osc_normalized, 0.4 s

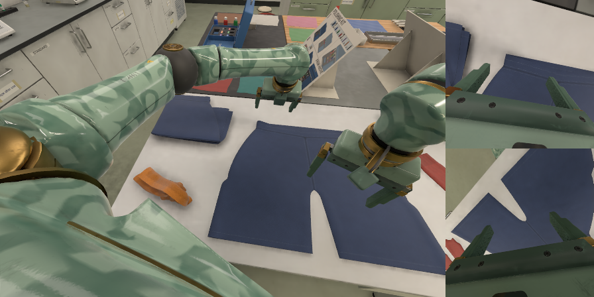R 408 -61 1025, 0 0 -100, 0 100 0, 110. L 658 190 951, 30 15 -94, 43 -90 -1, 110. Base. Head 35 52. Camera 126 43 1370, 50 35 -79, 57 -82 0

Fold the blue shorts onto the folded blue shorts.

[-0.007, 0.001, -0.179, 0.000, 0.000, 0.000, -1.00, 0.002, 0.001, -0.174, 0.000, 0.000, 0.000, -1.00, 0.000, 0.000, 0.000, 0.000, 0.000]
